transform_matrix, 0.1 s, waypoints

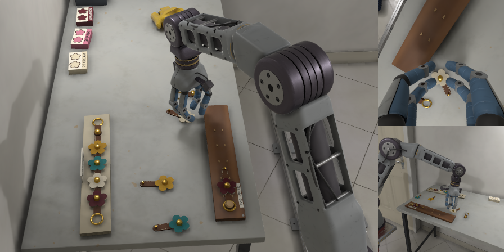R 590 -486 51, -8 11 -99, 80 60 1, 18, tips 18 -17 147, 18 17 147, -18 17 147, -18 -17 147. Base. Camera 650 454 978, -4 -69 -72, -100 5 1
matrix: -0.598 0.798 -0.077 0.590 0.790 0.603 0.110 -0.486 0.134 0.005 -0.991 0.051; gripper: 0.018; thumb: 0.018 -0.017 0.147; index: 0.018 0.017 0.147; middle: -0.018 0.017 0.147; ring: -0.018 -0.017 0.147
base: 0.000 0.000 0.000

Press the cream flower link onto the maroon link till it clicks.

matrix: -0.603 0.794 -0.077 0.591 0.787 0.608 0.103 -0.492 0.128 0.001 -0.992 0.044; gripper: 0.017; index: 0.018 0.016 0.146; middle: -0.018 0.018 0.147; ring: -0.018 -0.018 0.147
base: 0.000 -0.001 0.000
